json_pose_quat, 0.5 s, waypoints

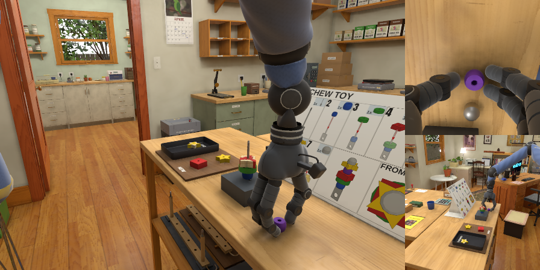R 443 -720 23, 0 0 -100, -88 47 0, 34, tips 0 -29 177, 15 27 178, -15 27 178. Base. Camera -42 -854 354, 79 54 -28, 56 -83 -2
{"arm": {"position": [0.443, -0.720, 0.023], "rotation": [0.000, -0.513, 0.859, -0.002], "gripper": 0.034, "thumb": [0.000, -0.029, 0.177], "index": [0.015, 0.027, 0.178], "middle": [-0.015, 0.027, 0.178]}, "base": [0.000, 0.000, 0.000]}

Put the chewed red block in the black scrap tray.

{"arm": {"position": [0.444, -0.719, 0.066], "gripper": 0.036, "thumb": [0.000, -0.031, 0.177], "index": [0.015, 0.030, 0.178], "middle": [-0.015, 0.030, 0.178]}}
